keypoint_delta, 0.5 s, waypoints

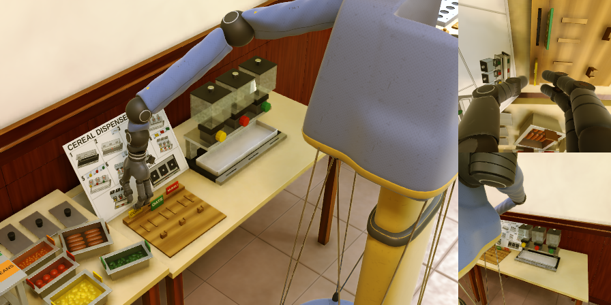R -326 1437 1620, -11 99 -13, 73 0 -68, 25, tips 0 -24 176, 15 23 178, -15 23 178. Base. Camera 1522, 1 60 80, 100 -1 0

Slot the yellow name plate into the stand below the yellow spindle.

R501536498513500487488500511t500508500i500490500m500490500
